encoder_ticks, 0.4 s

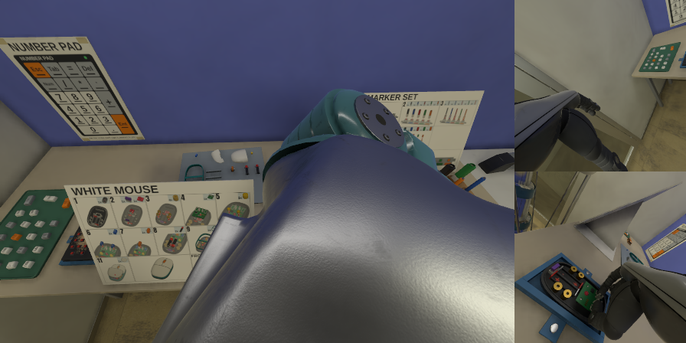R joints -60 -1 51 110 92 -62 -93, 10 -419 838, 4 1 -100, 94 33 4, 3, tips 18 34 106, 19 58 108, 7 45 63. L joints 21 79 19 113 80 -93 19, 400 459 1240, 0 0 -100, -100 0 0, 96, tips 15 12 123, 21 -106 124, 4 -106 125. Torso joints 404. Base. Head -69 51. Camera 66 -71 1455, 23 -59 -78, -93 -36 0
1363,2031,2633,3295,3096,1344,993,3,18,34,106,19,58,108,7,45,63,2282,2942,2263,3335,2954,990,2265,96,15,12,123,21,-106,124,4,-106,125,404,0,0,2048,1264,2629

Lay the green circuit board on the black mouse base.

1368,2034,2631,3287,3094,1345,989,0,18,41,103,20,50,103,7,45,63,2283,2942,2263,3335,2954,990,2265,96,15,12,123,21,-106,124,4,-106,125,404,0,0,2048,1264,2629
